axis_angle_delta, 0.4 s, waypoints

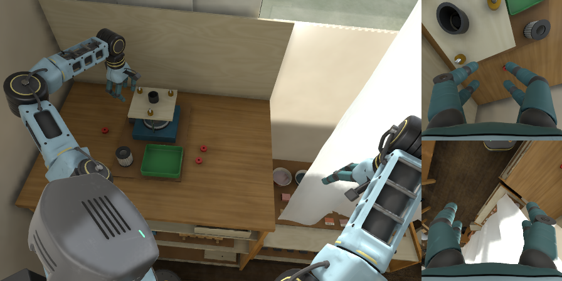R 559 -108 475, 0 0 -100, 0 100 0, 112, tips 19 -66 131, 19 66 131, -19 66 131, -19 -66 131. L 290 657 234, 0 0 -100, -84 -54 0, 44, tips 19 30 131, 19 -30 131, -19 -31 131, -19 30 131. Base. Camera 137 -150 1052, 33 46 -82, 86 -51 5

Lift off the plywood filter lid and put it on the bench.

right position: 0.1 0.0 0.0; rotation: 0.99 -0.15 0.01 0.1
left position: 9.8 -3.7 0.3; rotation: -0.06 0.01 -1.00 7.2; gripper: 4.4; thumb: 0.0 0.0 -0.1; index: 0.0 0.0 0.0; middle: 0.0 -0.1 0.0; ring: 0.0 0.0 0.0
base: 0.0 0.0 0.0
